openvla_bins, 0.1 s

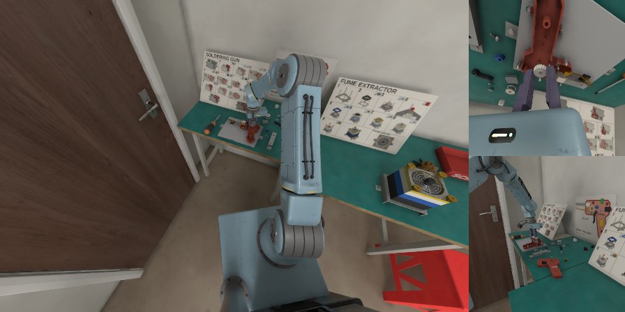R 91 -182 865, 1 58 82, -98 18 -12, 19. Head -9 55. Camera 688, 0 -57 -82

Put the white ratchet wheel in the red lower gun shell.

124 126 138 128 130 132 0 128 128
